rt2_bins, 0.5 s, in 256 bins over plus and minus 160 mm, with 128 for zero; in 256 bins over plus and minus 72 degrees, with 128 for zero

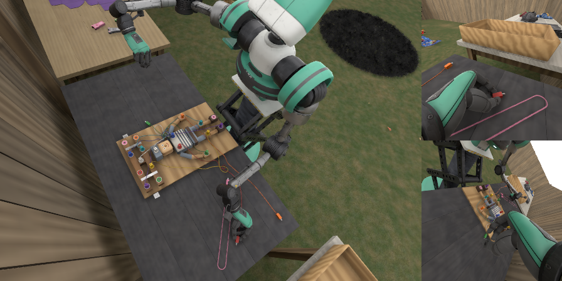R 454 -345 224, 19 8 -98, -39 92 0, 11, tips 22 31 124, 21 63 126, 5 50 120, -9 33 67, -20 34 60. L 459 499 0, 44 42 -80, 68 -73 -1, 1, tips 22 -36 125, 21 -60 127, 5 -45 116, -9 -33 67, -20 -34 60. Base. Camera 671 409 928, -34 -33 -88, -83 55 12

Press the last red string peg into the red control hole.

0 128 128 128 128 128 128 225 128 128 128 128 128 128 128 128 128 128 128 128 128 128 128 135 116 161 123 133 108 254 126 133 129 128 127 128 128 130 127 128 128 128 128 128 128 128 128 128
